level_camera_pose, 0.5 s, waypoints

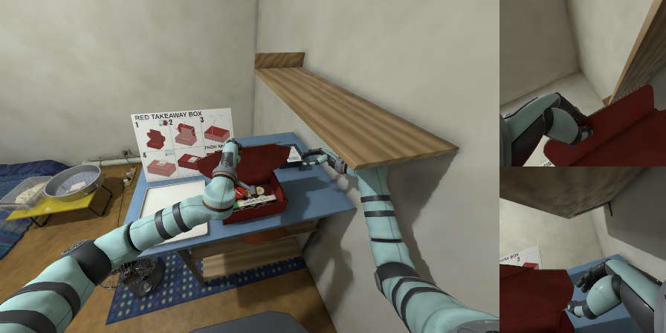R 214 402 481, -90 42 12, 13 0 99, 26, tips 13 20 105, 18 58 106, 4 58 105. L -28 319 436, 22 43 88, 11 88 -45, 0, tips 13 -33 104, 17 -43 106, 2 -42 105. Base. Head -11 36. Camera 1386, 1 68 74, 100 -2 0
R554600370410542512513500599026t500500500i500500500m500500500 L493580359522543588511588455000t500500500i500500500m500500500 B500500500 E500500

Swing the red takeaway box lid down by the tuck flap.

R554601370410542512513500599025 L493585358520529594508595469000t501479490i499517492m502509495
